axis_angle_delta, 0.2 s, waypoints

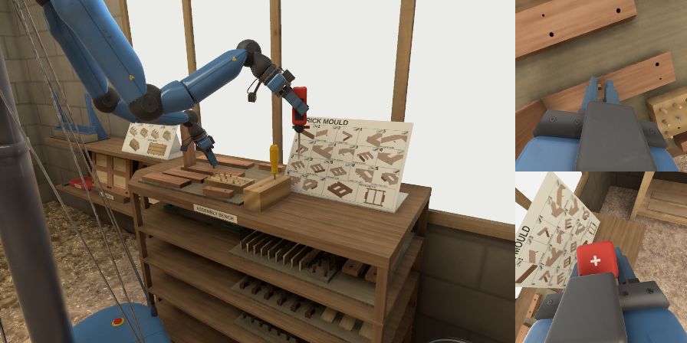R 651 -348 335, 55 -43 -72, -62 -78 0, 46. L 585 205 57, 40 -2 -91, -6 -100 0, 16. Base. Camera 32 -1132 455, 48 82 -30, 86 -51 -3

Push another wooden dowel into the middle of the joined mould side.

right position: 0.0 0.0 0.1; gripper: 3.7
left position: 0.6 0.2 1.5; rotation: 0.04 1.00 0.00 8.8
base: 0.0 0.0 0.0
